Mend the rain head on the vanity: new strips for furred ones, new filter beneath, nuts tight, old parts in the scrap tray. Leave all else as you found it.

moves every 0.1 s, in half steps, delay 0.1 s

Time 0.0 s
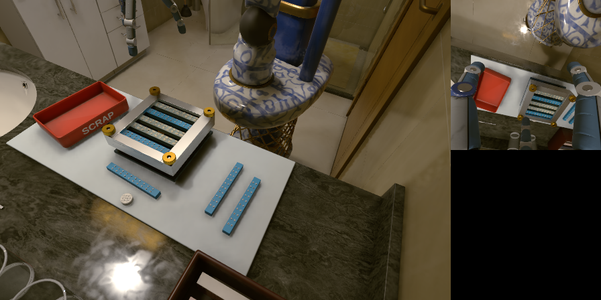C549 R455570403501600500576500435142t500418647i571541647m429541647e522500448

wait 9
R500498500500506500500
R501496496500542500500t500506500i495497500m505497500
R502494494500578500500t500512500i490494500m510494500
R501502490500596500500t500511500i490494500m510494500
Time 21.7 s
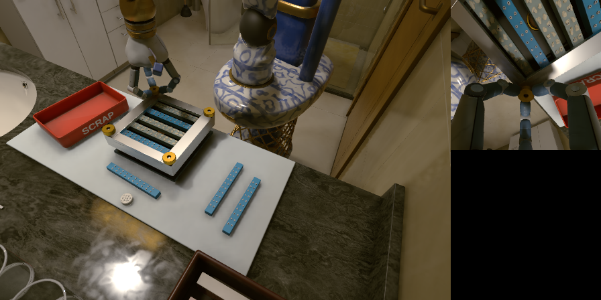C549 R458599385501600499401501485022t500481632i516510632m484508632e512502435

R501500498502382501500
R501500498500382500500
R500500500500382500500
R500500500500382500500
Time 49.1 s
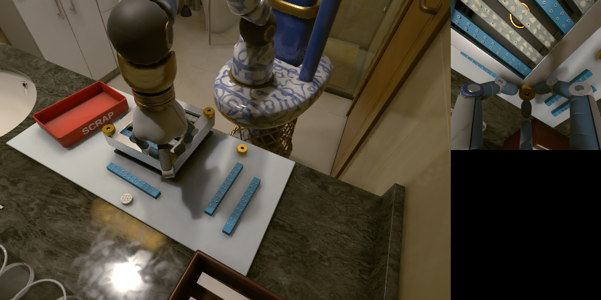C549 R474599332500600500591500459030t500477632i521511632m481512632e487520411

R500500500500616500500m499500500
R500498500498616499500t500499501
R500500500499616498500
R499500502501616498500
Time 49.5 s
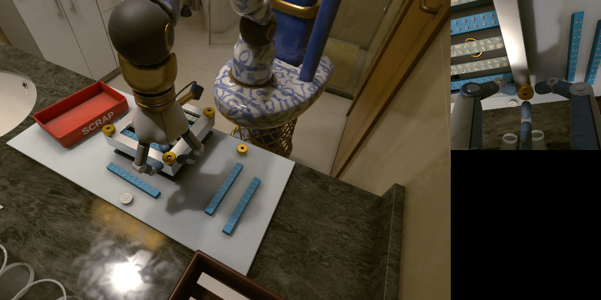C549 R474599332500600500519500402032t500476632i521512632m480512632e493517409

R500500500500616500500
R502498501500616500500
R502498501500616500500
R500500500500616500500
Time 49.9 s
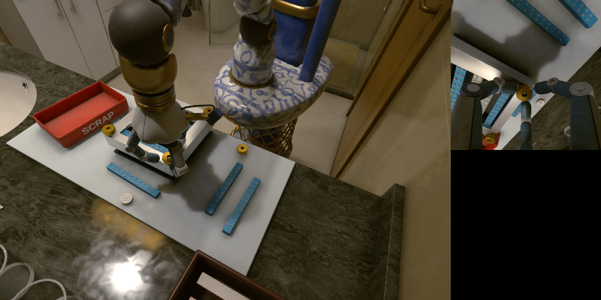C549 R474599332500600500447500415032t500476633i521512632m479512632e497516407

R500500500498616499500
R500500500498616499500
R500500500500616500500e512498495
R500500500500616500500
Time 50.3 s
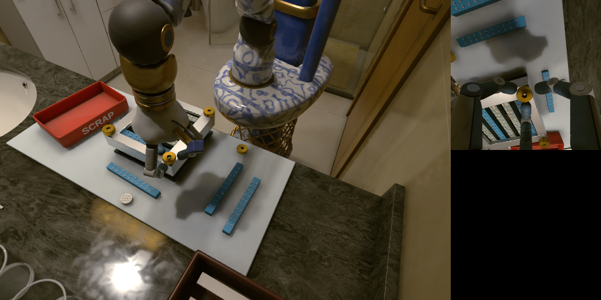C549 R474599332500600500400500496032t500476633i521512632m479512632e502516405

R500500500500616500500
R502498501498616499500
R500500500498616499500
R499500502500616500500
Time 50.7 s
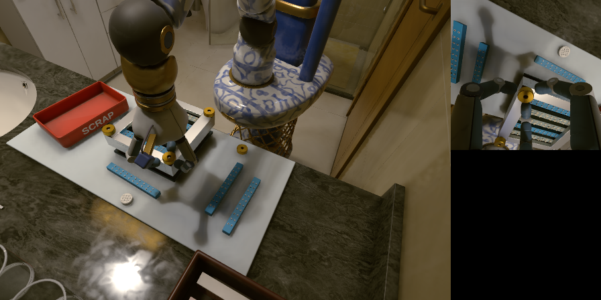C549 R474599332500600500424500565032t500476633i521512632m479512632e505515404

R500500500501616498500
R500498500500608500500
R500500500500568500500
R500500500500526500500
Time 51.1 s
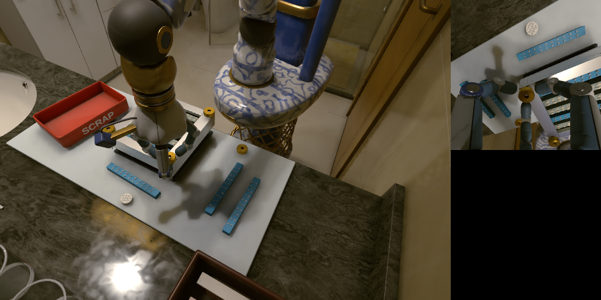C549 R473599332500600500497500600032t500476633i521512632m479512632e508516403

R500500500
hold
Rt500503500i498499500m502498500
Rt500505500i496498500m504497500
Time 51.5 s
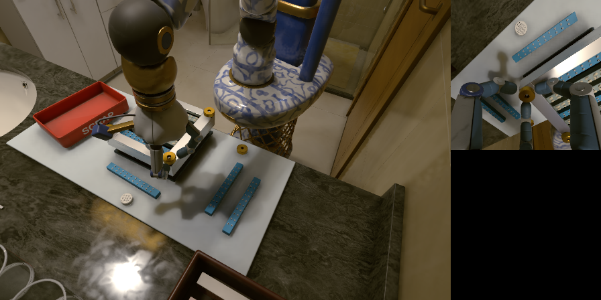C549 R474599332500600500509500600032t500476633i521512632m479512632e509516402

Rt500505500i496498500
Rt500504500i496498500m504498500
Rt500503500i496498500m500501500
Rt500503500i500501500m499501500
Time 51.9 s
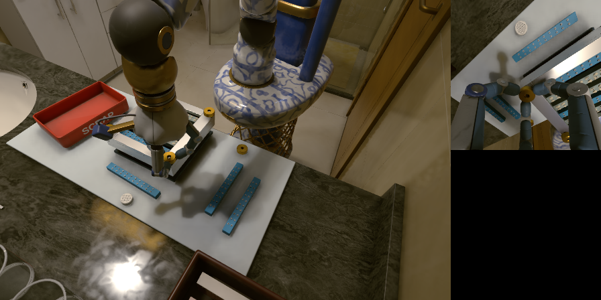C549 R474599332500600500509500600024t500481633i518510633m482510633e509516402

Rt500499500i498499499m503499499
Rt500500498i496498497m506497497
R499500502500492500500i496498498m505497498
R500500500500452500500t500501499i497498498
R500500500500408500500
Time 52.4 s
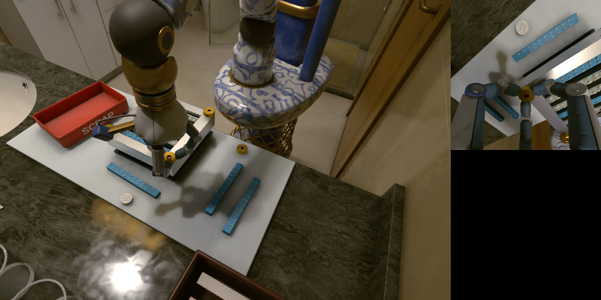C549 R474599332500600500502500600023t500482632i517510632m482509633e509516402

R498498499500386500500m504499498
R498498499500382500500i497497498
R500500500499382502500m506499497
R500500500499382502500t500502499i497497498
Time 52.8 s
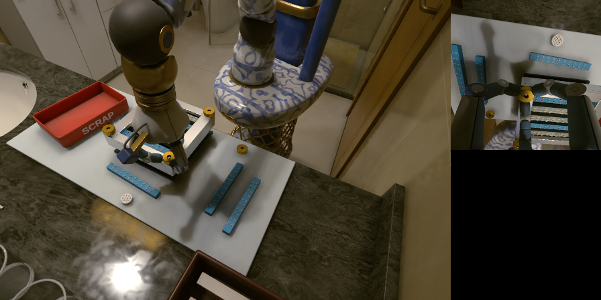C549 R474599332500600500421500562022t500482632i516510632m482509633e505515404

R500498500502382501500
R498500499502382501500
R498500499500380500500e474502511
R500498500500382500500
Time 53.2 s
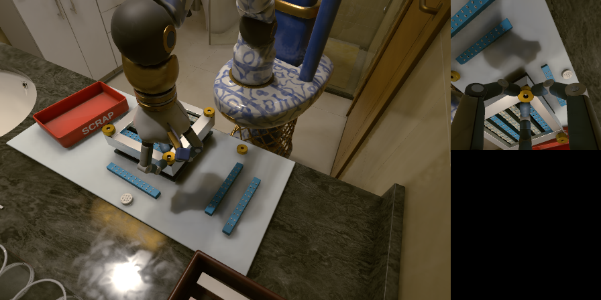C549 R474599332499600500402499479022t500482632i516509632m483509632e501515406

R500500500500382500500
R500500500502380501500
R500500500502380501500
R501500498500382500500
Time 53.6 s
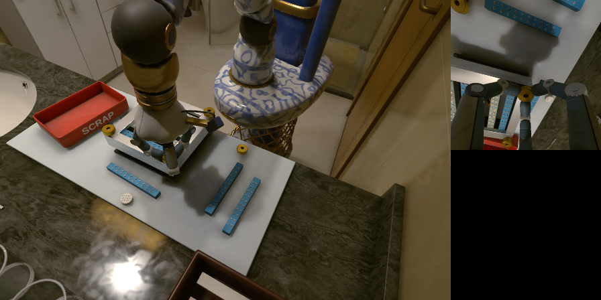C549 R474599333499600500444500417021t500481632i516509632m483509632e498516408

R500498500500382500500
R500500500500382500500
R500500500502382501500
R500500500502382501500e470510508
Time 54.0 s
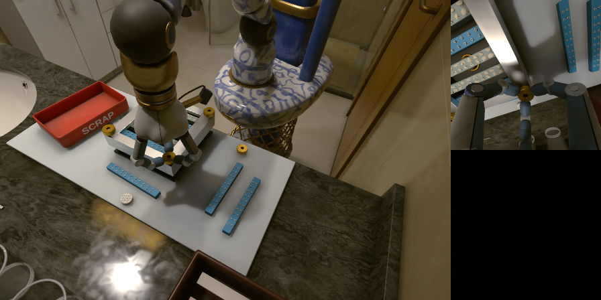C549 R474599333500600500537500407021t500481632i516509632m483509632e492517410

R501500498500382500500
R500500500500382500500
R502500501499382502500
R502500501499382502500
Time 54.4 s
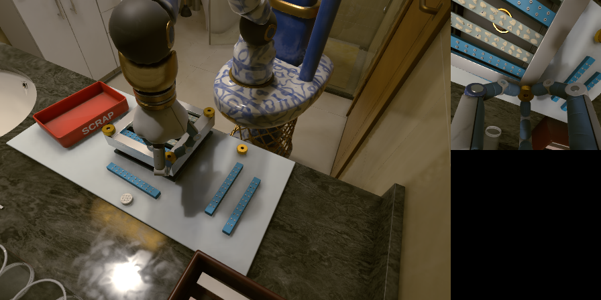C549 R474599333500600500591500458021t500481632i516509632m483509632e488519411

R502500501500380500500
R502500501502382501500
R502500501501382502500
R502500501499390502500e470518508
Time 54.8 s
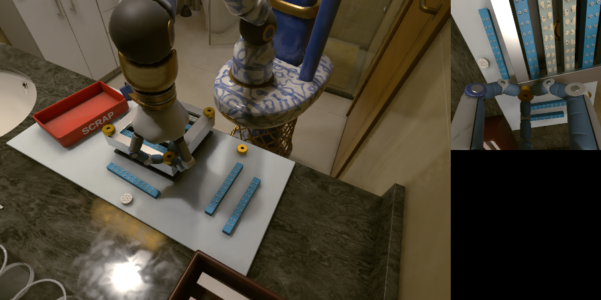C549 R474599333500600500585500552021t500481632i517509632m484509632e481522412

R502500501500430500500
R502500501500474500500
R502500501
R502500501500500500500
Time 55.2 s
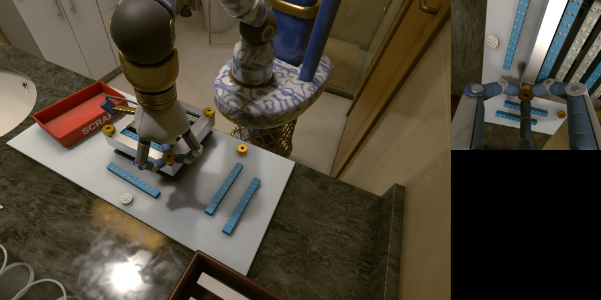C549 R474599333500600500565501576021t500481632i517508632m484509632e478524413

R502500501i498498499m503500499
R502500501500504500500t500501500i499499500m501500500
R502500501500516500500t500499500i500501500m499500500
R502500501500554500500t500498500i501501500m499501500
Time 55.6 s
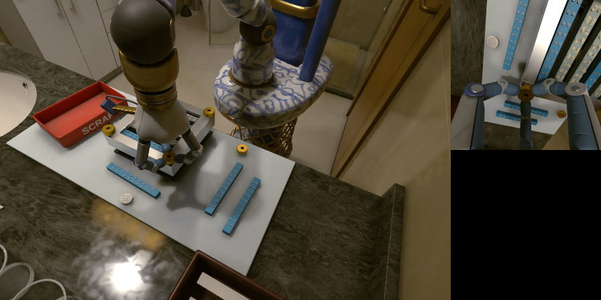C549 R474599333500600500567500575022t500481632i517508632m484509632e479524413

R500500500501594498500t500498500i501502500m498501500
R500500500501614498500t500498500i502502500m498501500
R500500500500616500500t500498500m497501500
R500498500500616500500m498501500
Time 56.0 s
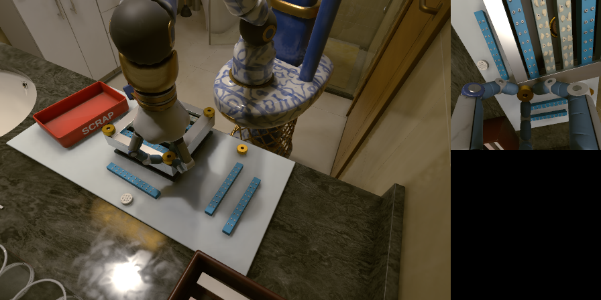C549 R474599333500600500599500517027t500478633i519510632m482510632e483521412

R500498500498616499500m498501500
R498498499498616499500i501501500m499501500
R500500500500616500500
R500500500500614500500
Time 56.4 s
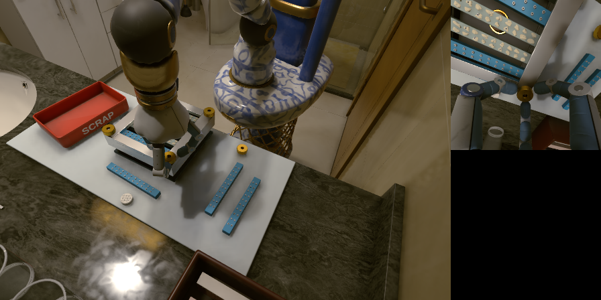C549 R474599332500600500570500428031t500477633i521511633m480511632e490518410

R500500500500614500500m500501500
R498498499501616498500
R498500499499616498500e514498494
R500500500498616499500
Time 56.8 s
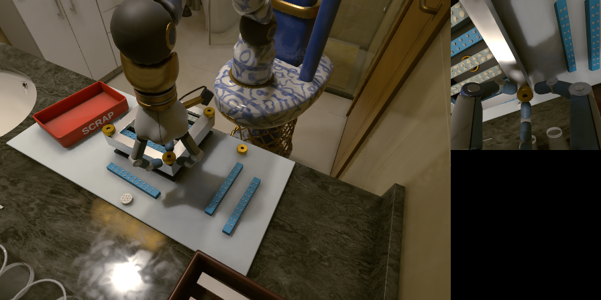C549 R474599332500600500492500400031t500476633i521511633m480512632e495517409

R500500500500616500500
R500498500500616500500
R500500500500616500500
R500500500498616499500
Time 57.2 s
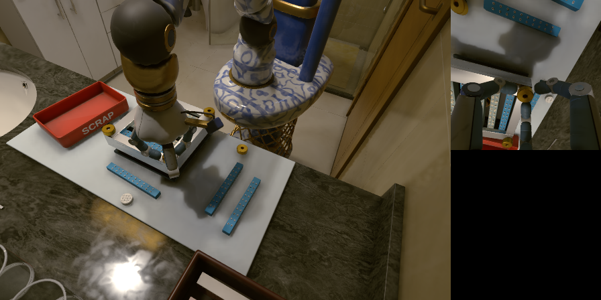C549 R474599332500600500426500432031t500476633i521511633m480512632e498516407

R500500500498616499500
R500498500500616500500
R500498500501616498500
R500500500498616499500
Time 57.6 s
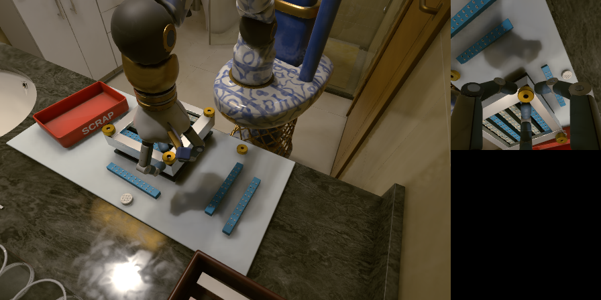C549 R474599332500600500402500522031t500476633i521511633m480512632e503516405

R500500500498614499500
R500500500500614500500
R498500499500616500500e511500493
R500500500500616500500
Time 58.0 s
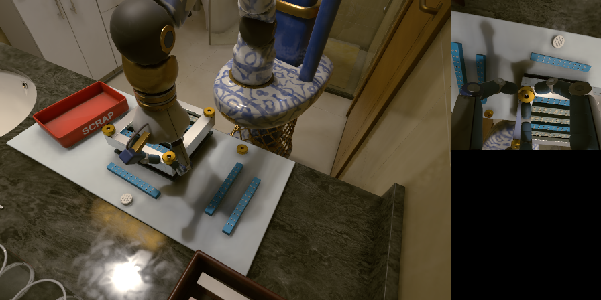C549 R474599332500600500443500582031t500476633i521511633m480512632e506515404

R500500500500608500500
R500500500500568500500
R500500500500526500500
hold
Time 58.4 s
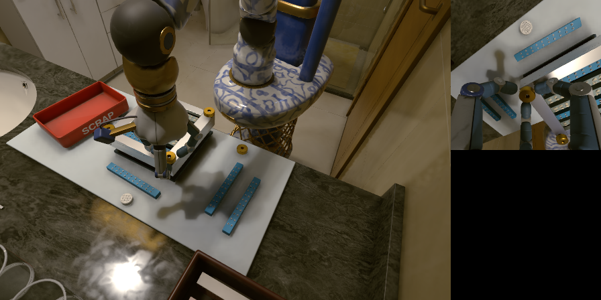C549 R474599332500600500501500600031t500476633i521511633m480512632e509515403

R500500500
Rt500503500i497499500m502498500
Rt500505500i495498500m504497500
hold
Rt500504500i498499500m504498500
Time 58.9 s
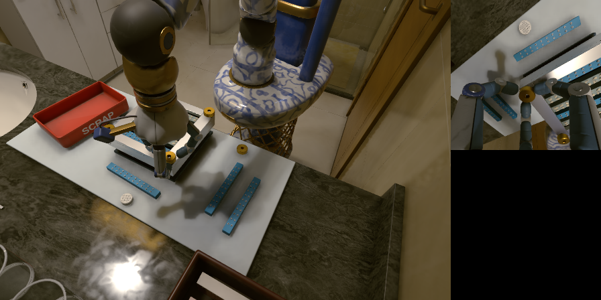C549 R474599332500600500502500600027t500479633i519511633m481511633e509515403

Rt500503500i500500499m500501500
Rt500504500
Rt500500499i496498498m503498498
Rt500501498i493496497m506496497
R499500502500492500500t500500498i495497498m505497498
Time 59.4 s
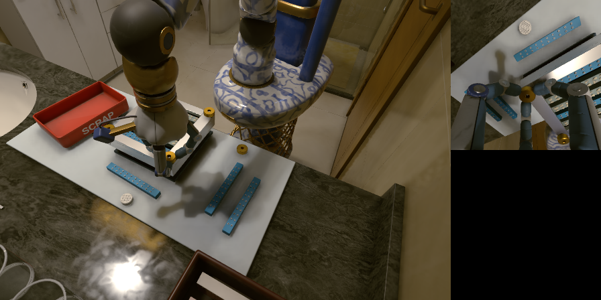C549 R474599332500600500502500600022t500482632i517510632m483509632e509516402

R500498500500452500500m504498498
R500498500500410500500
R500498500500388500500
R500498500499382502500t500502499m505499498
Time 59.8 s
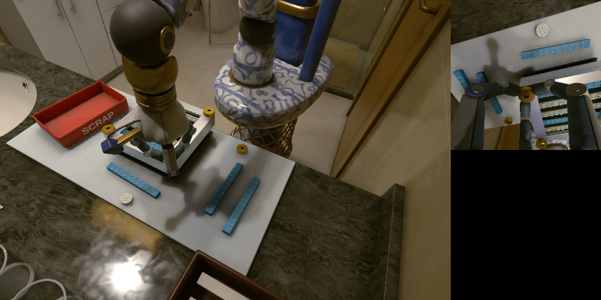C549 R474599332500600500449500586022t500482632i517510633m483509632e506515404

R500500500499382502500i496497498
R500498500500382500500m506499497
R500498500502382501500
R498500499502382501500
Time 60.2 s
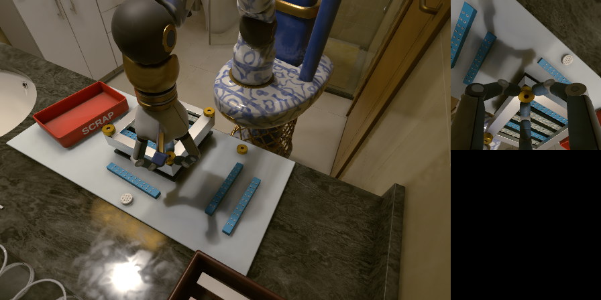C549 R474599332500600500404500527022t500482632i517510633m483509633e504515405

R498500499500382500500
R500500500500382500500
R500498500500382500500
R500500500502382501500e472506508
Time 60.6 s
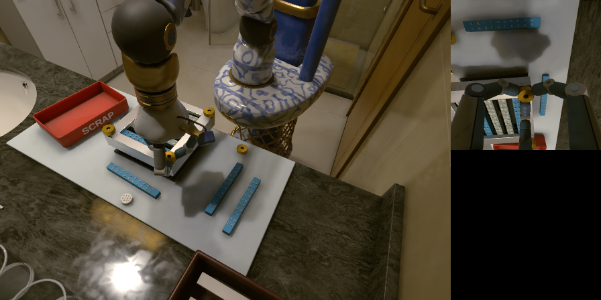C549 R474599333500600499417499444022t500482632i517509633m483509632e500515407

R500500500502382501500
R501500498500382500500
R501500498500382500500
R500500500499382502500
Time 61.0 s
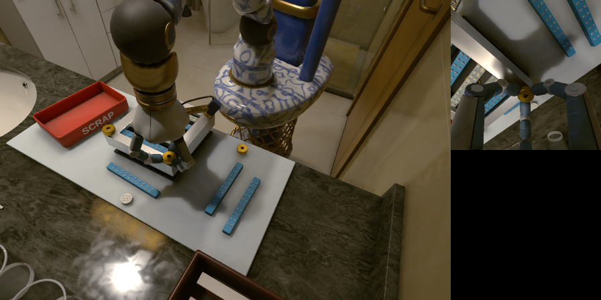C549 R474599333500600500500500400022t500481632i517509633m483508632e494517409

R500500500501382502500
R500500500502382501500
R500500500502382501500
R500500500500382500500
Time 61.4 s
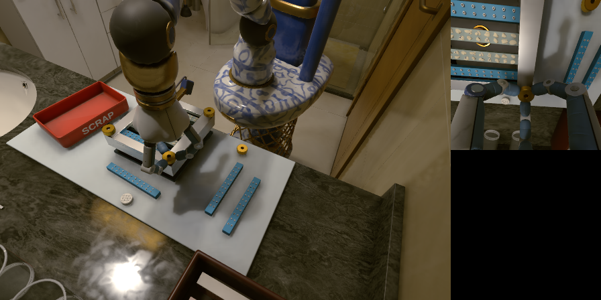C549 R474599333500600500576500435022t500481632i517509633m483509632e489518411

R502500501500382500500
R502498501499382502500e470514510
R502500501499382502500
R499500502500382500500
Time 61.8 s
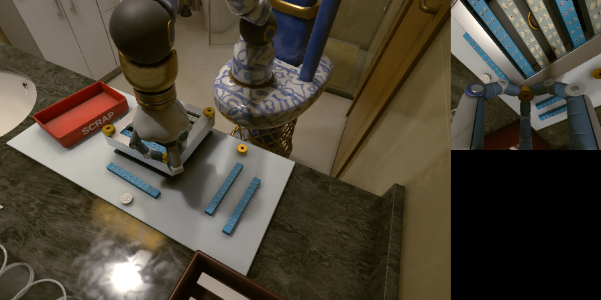C549 R474599333500600500599500517022t500481632i517509633m483509632e483521412

R501500502502382501500
R501500502499390502500
R501500502499430502500
R499500502500474500500
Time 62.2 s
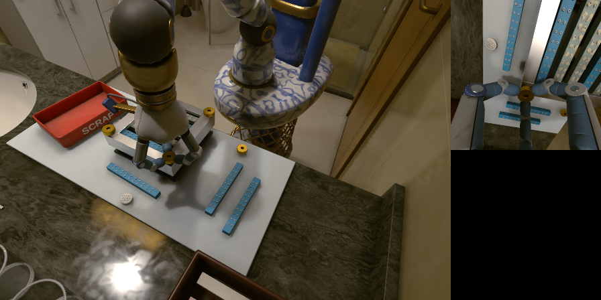C549 R474599333500600500563501578022t500481632i517509633m483508632e479524413

hold
hold
R502500501500504500500m503499499
R501500502500516500500t500501500i499500500m501500500
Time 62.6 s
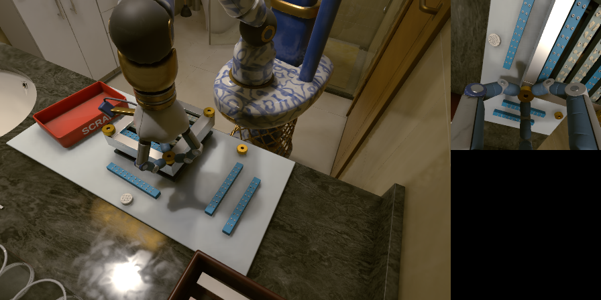C549 R474599333500600500561500579022t500481632i517509632m483508632e478524413

R499500502500554500500t500499500i501500500m499500500
R500500500500594500500t500498500i501501500m499501500
R500500500500612500500t500498500i502502500m498501500
R500498500498616499500t500498500i502502500m498501500
